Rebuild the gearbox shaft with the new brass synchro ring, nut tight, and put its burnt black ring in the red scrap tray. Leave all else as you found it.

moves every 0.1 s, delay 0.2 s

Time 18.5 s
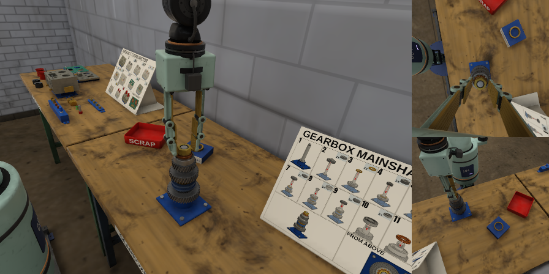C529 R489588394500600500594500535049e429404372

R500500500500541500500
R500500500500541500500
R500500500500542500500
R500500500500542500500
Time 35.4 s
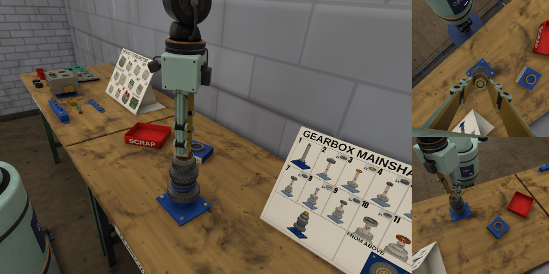C529 R489587394500600500515500599049e428404372

R500500500500541500500
R500500500500541500500
R500500500500542500500
R500500500500542500500
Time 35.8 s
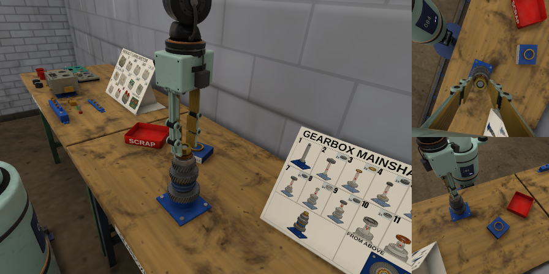C529 R489587394500600500565500576049e428404372

R500500500500542500500
R500500500500542500500
R500500500500542500500
R500500500500542500500
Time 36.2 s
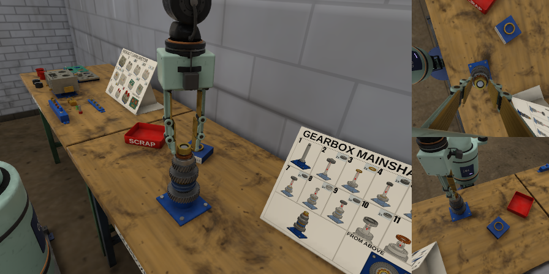C529 R489587394500600500597500524049e428404372

R500500500500541500500
R500500500500541500500
R500500500500542500500
R500500500500542500500
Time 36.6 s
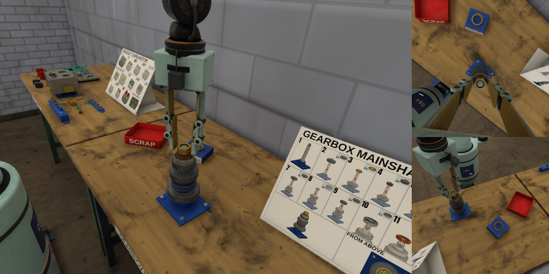C529 R489587394500600500593500463049e428404372

R500500500500541500500
R500500500500542500500
R500500500500542500500
R500500500500542500500
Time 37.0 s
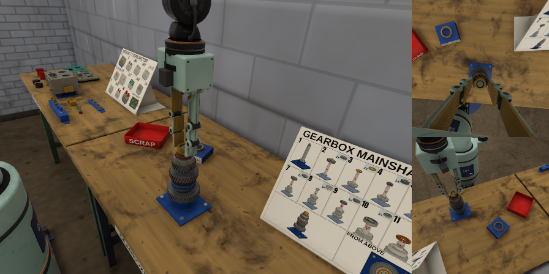C529 R489587394500600500554500416049e428404372

R500500500500542500500
R500500500500542500500
R500500500500541500500
R500500500500541500500
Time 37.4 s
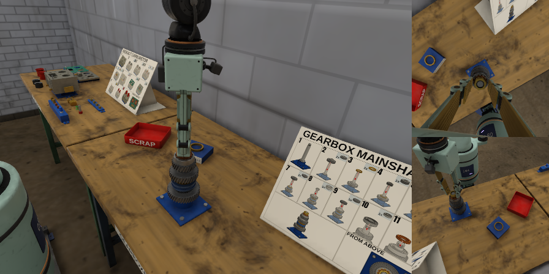C529 R489587394500600500495500400049e428404372

R500500500501542500500
R500500500501542500500
R500500500500542500500
R500500501500541500500
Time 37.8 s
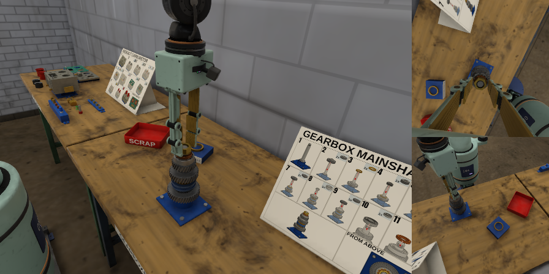C529 R489587394500600500438500422049e428404372

R500500500500542500500
R500500500500542500500
R500500500500542500500
R500500500500541500500
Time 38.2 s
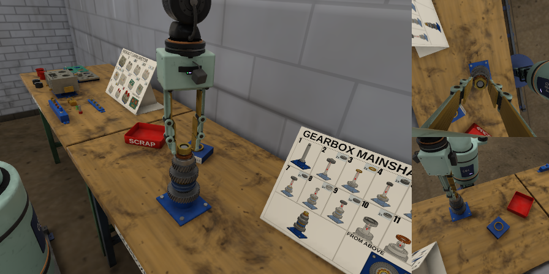C529 R489587394500600500404500472049e428404372

R500500500500541500500
R500500500500542500500
R500500500500541500500
R500500500500528500500
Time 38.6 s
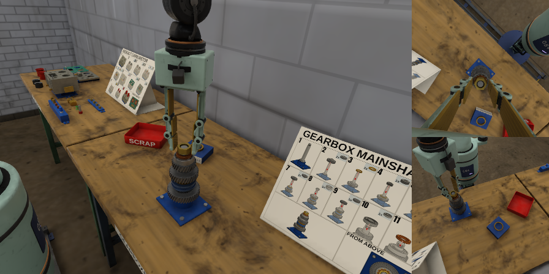C529 R489587394500600500406500533049e428404372

hold
hold
hold
R500500500500500500460
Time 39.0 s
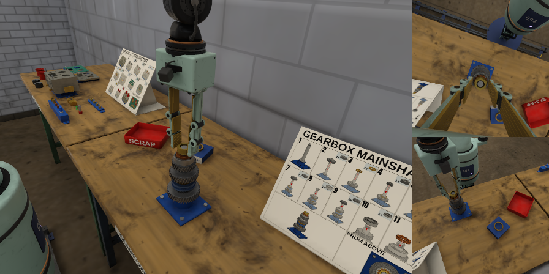C529 R489587394500600500421500562049e428404372

R500500500500500500460
R500500500500500500460
R500500500500500500460
R500500500500500500490
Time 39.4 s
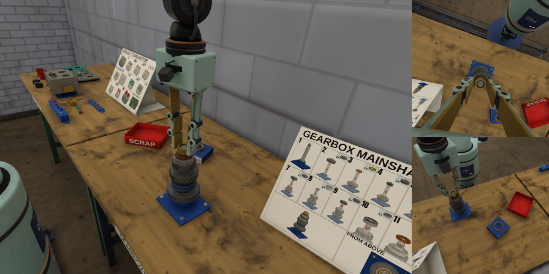C529 R489587394500600500421500562035e428404372

R500500500500500500490
R500500500500493500490
R500500500500478500500
R500499500500464500500
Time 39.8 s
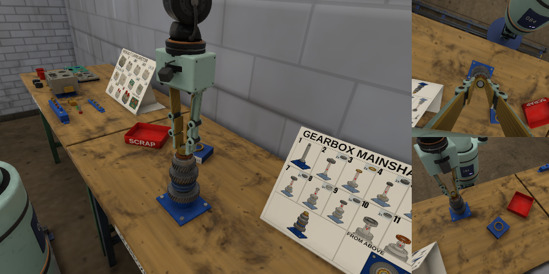C529 R489587394500600500421500561033e428404372

R500499500500458500500
R500499500500458500500
R500499500500459500500
R500499500500458500500
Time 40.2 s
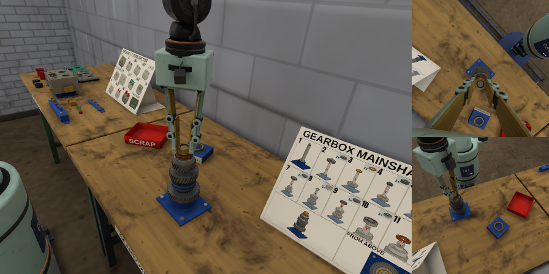C529 R489587394500600500401500514033e428404372

R500499500500458500500
R500499500500458500500
R500499500500458500500
R500499500500458500500
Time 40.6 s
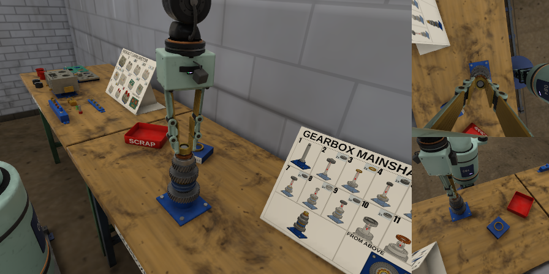C529 R489587394500600500411500454033e428404372

R500499500500458500500
R501499500500458500500
R501499500500458500500
R501499500500459500500
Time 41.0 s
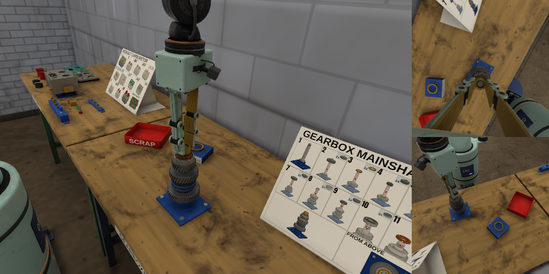C529 R489587394500600500455500411033e428404372

R501498500500458500500
R501498500500458500500
R500498500500458500500
R500498500500458500500
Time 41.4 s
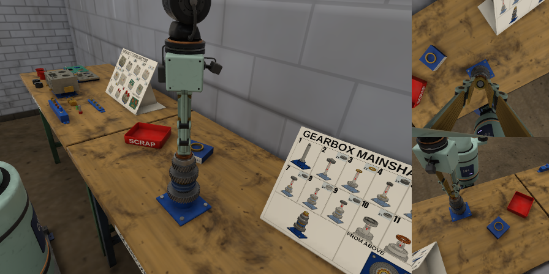C529 R489587394500600500515500401033e428404372

R500498500500458500500
R500498500500458500500
R500498500500458500500
R500498500500458500500
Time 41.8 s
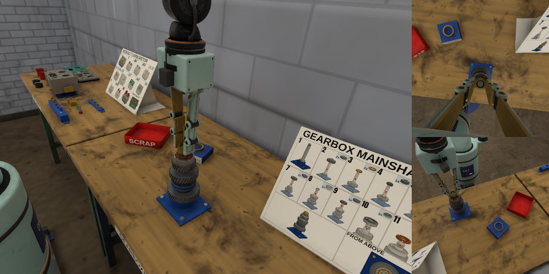C529 R489587394500600500569500428033e428404371

R500498500500458500500
R500498500500458500500
R500498500500459500500
R500498500500459500500
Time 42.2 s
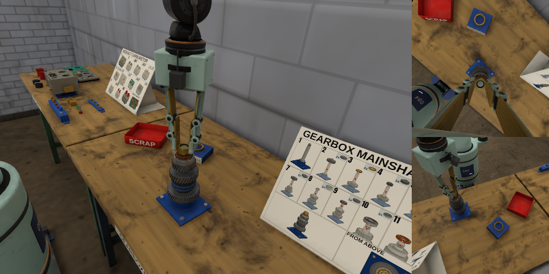C529 R489587394500600500598500482033e428404371

R500498500500458500500
R500498500500458500500
R500497500500458500500
R500497500500458500500
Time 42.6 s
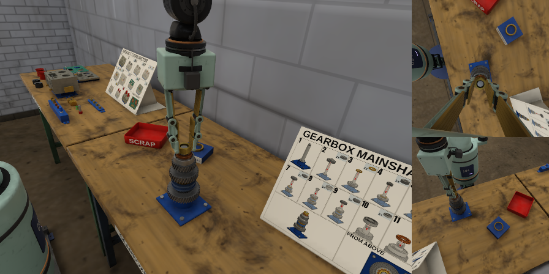C529 R489587394500600500591500542033e428404371

R500497500500458500500
R500497500500458500500
R500497500500458500500
R500497500500467500500
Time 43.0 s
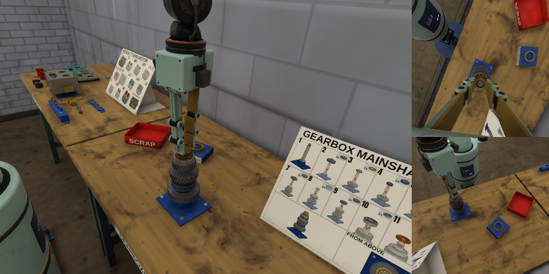C529 R489587394500600500549500587033e428404372

R499498500500484500500
hold
R500500500
hold
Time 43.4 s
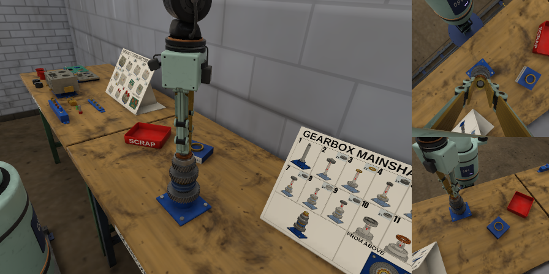C529 R489586394500600500514500599033e427403371

R500495500500504500500
R500488500500511500500
R503480502500516500500
R510476507500518500500
R520480515500519500500
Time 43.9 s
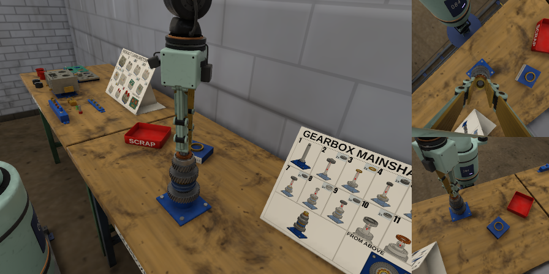C529 R489584394500600500521500598033e425403371

R530488522500519500500
R538495527500519500500
R541499529500519500500
R541501530501519499500
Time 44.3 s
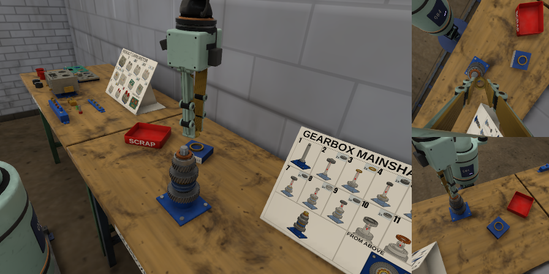C529 R496576400500600500547500588033e424402371

R540504530501519498500
R539510528501519498500
R537518527501519498500
R532528523502519498500
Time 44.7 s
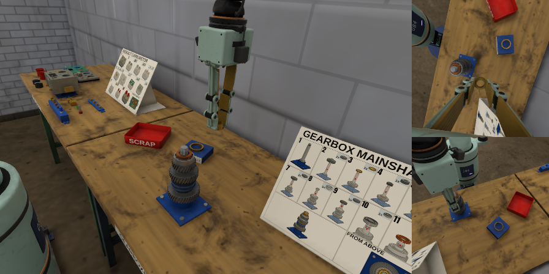C529 R514576411499600499570502572033e437409379

R525537518502519498500
R517544512502519497500
R510548507501519498500
R504549504501519498500
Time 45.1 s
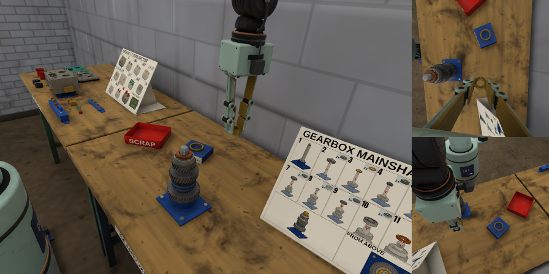C529 R527586421498600499587502549033e452419387

R501550501501519498500
R499550500501519498500
R500550499500519498500
R500549499500519499500
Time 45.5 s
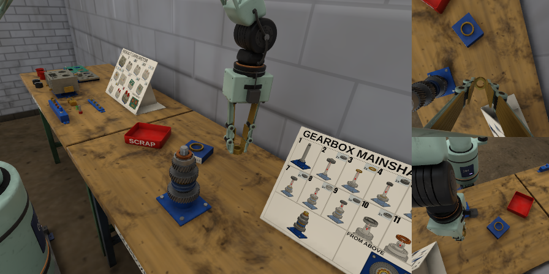C529 R530607423499600500597501523033e465430393

R499546499500519499500
R499538499501518499500
R499528500501517499500
R500518500500514499500
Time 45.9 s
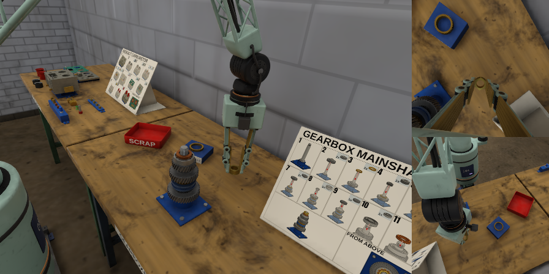C529 R530627423499600499600501495033e476441398

R499512500500511499500
R500507500500507500500
R500502499
hold
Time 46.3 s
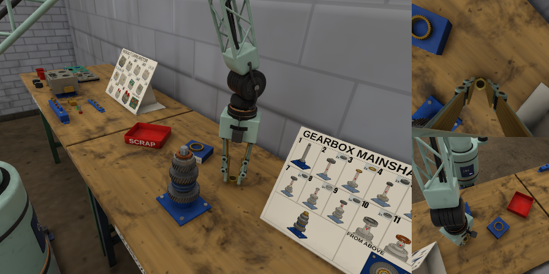C529 R530637423500600500596500473033e481447401

hold
R500501500500500500540
R500501500500500500540
R500501500500500500540
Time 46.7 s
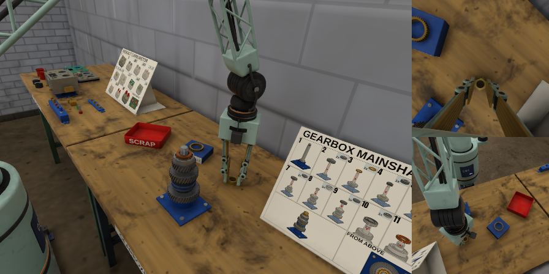C529 R530637423500600500596500471033e481448400

R500500500500500500540
R500499500500500500540
R500500500500500500540
hold
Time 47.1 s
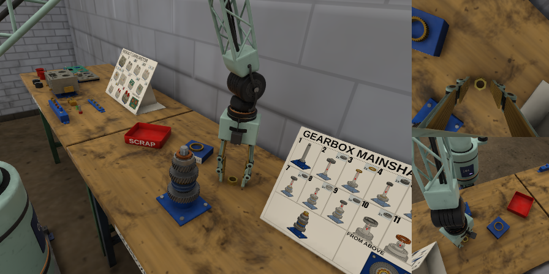C529 R530638423500600500596500471072e482448401

hold
R500498500
R500489500500503500500
R500478500500505500500
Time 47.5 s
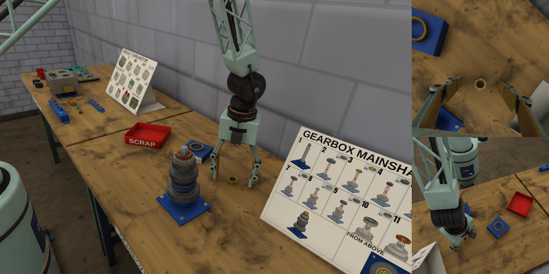C529 R530638423500600500596500471112e482448401

R500462500500506500500
R500452500500507500500
R499445500500507500500
R499444500500507501500
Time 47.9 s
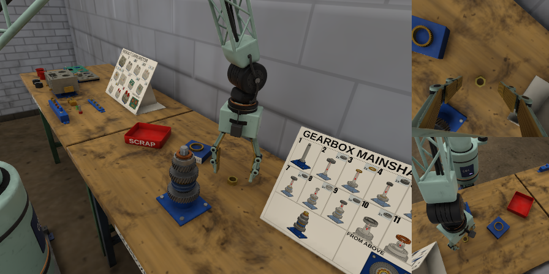C529 R530629423500600500594500465112e476442398

R498444499499506501500
R496444497499506501500
R489446492500507501500
R482450486500507501500
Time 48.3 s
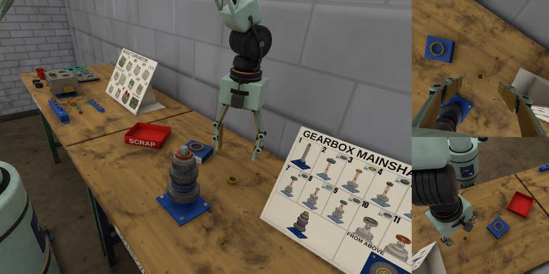C529 R530605422501600500590499456112e463428392

R471460479500506502500
R463472474499506502500
R458485469499507502500
R455493467499507502500
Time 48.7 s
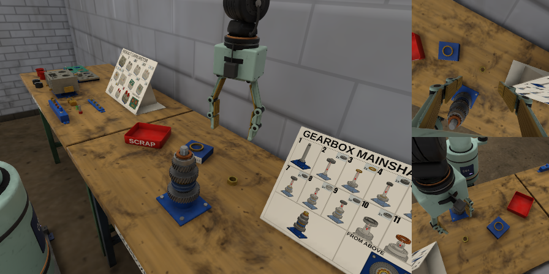C529 R522585417502600501585499448112e446415384

R454499466499507502500
R454502466499506502500
R459507470499506502500
R467515476499506502500
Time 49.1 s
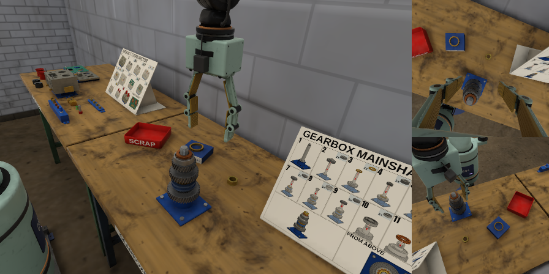C529 R504581405502600501579499439112e432406375

R480531485498507502500
R490544493498507502500
R498551499499506502500
R499546499499506501500
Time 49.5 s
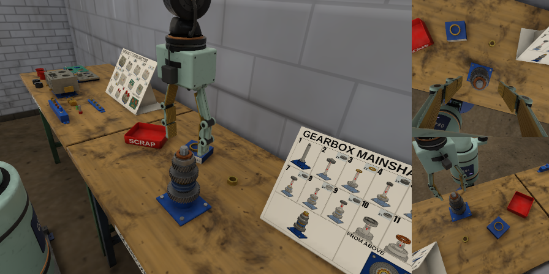C529 R489587395502600501573500432112e428404371

R499533499500506500500
R500522501500505500500
R500510500
hold
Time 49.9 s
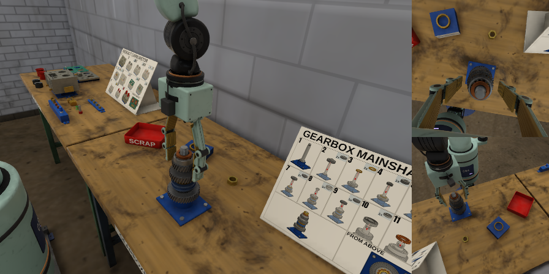C529 R489606394500600500567500425112e445413378

R500499500500500499500
hold
R500500500
R500500499500500500460
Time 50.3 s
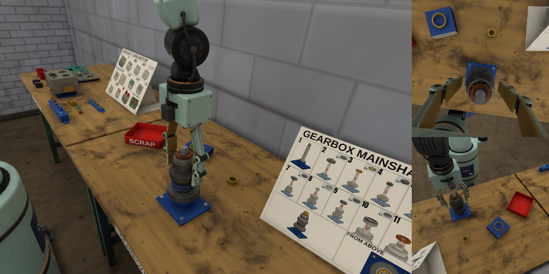C529 R489608394500600500565500424112e448414379

R500500500500500500460
R500500500500500500460
R500500500500500500460
R500500500500500500460
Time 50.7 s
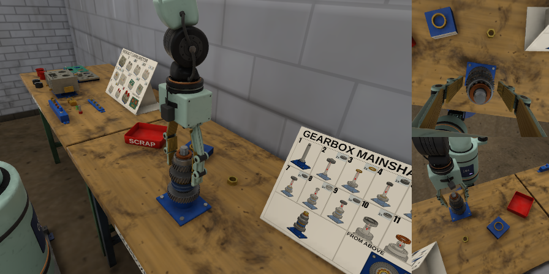C529 R489608394500600500565500424102e448414379

R500500500500500500490
R500499500500500500490
R500493500500500500490
R500485500
R500473500
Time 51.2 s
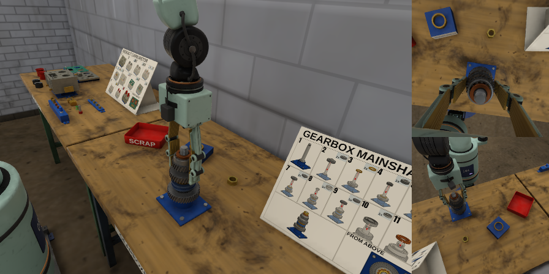C529 R489608394500600500565500424085e447414379

R500465500
R500457500
R500457500
R500458500
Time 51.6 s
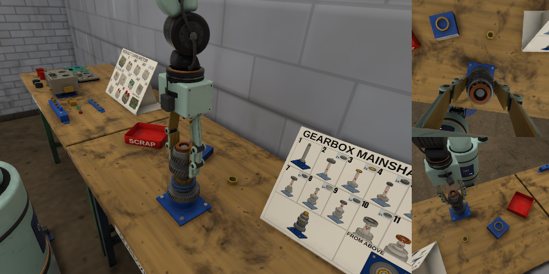C529 R489600394500600500565500424085e440410376

R500462499
R501463499
R504467496
R510473489
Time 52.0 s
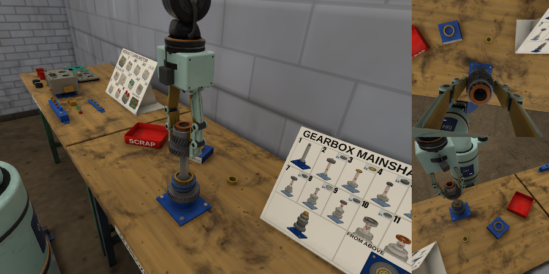C529 R489584394500600500565500424085e425403371

R517481481
R526489472
R532494466
R535497461
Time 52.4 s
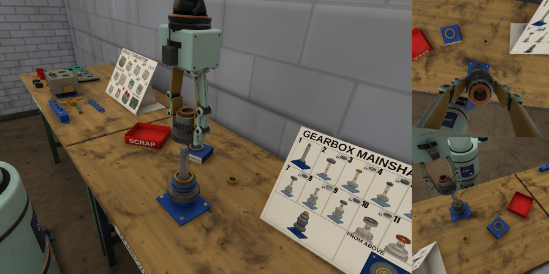C529 R492574390500600500565500424085e419400366

R535500460
R533507463
R530516467
R524527473
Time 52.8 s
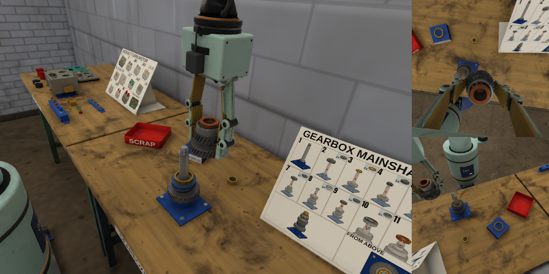C529 R506574374499600502565502424085e428402359

R518536479
R512543487
R507547493
R503549497
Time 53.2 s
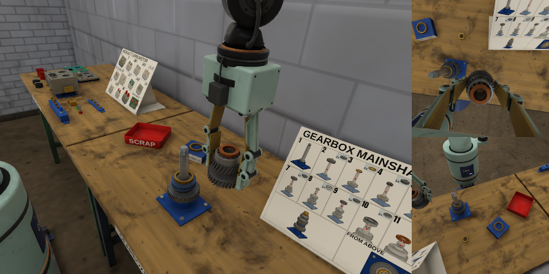C529 R516586362499600501565502424085e443409355

R500550499
R499548500
R498547501
R498541501
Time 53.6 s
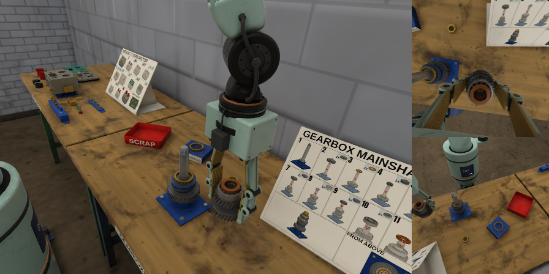C529 R518608360500600500565500424085e462420356

R499534501
R499524500
R499517500
R499510500
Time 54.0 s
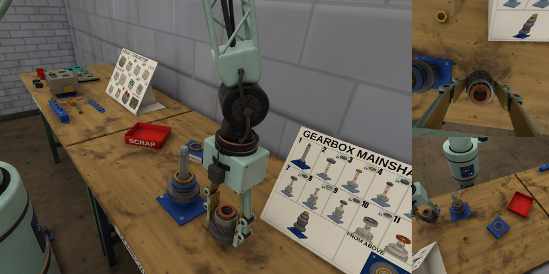C529 R518628360500600500565500424085e477432357

R500505501
R499500501
R499497500
hold
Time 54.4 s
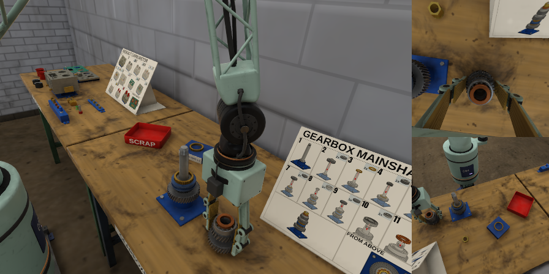C529 R518635360500600500565500424085e483438357

hold
hold
hold
R500497500
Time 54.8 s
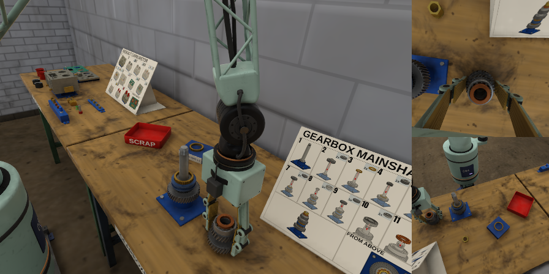C529 R518635360500600500565500424085e483438357

hold
hold
R500502500500500500519
hold
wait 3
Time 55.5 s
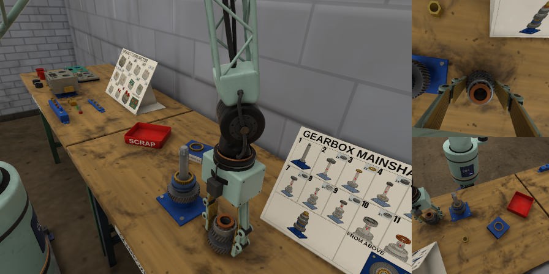C529 R518635360500600500565500424093e483438357

hold
R499494500
R500484500
R500470500
R500456500
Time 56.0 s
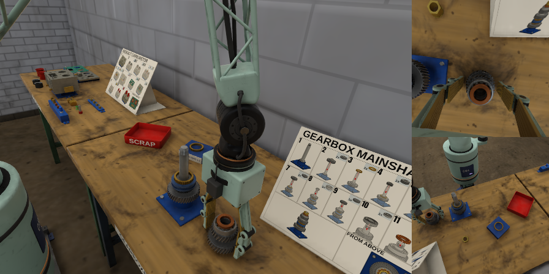C529 R518635360500600500565500424104e483437357

R499447500
R500443500
R499443502
R497443504
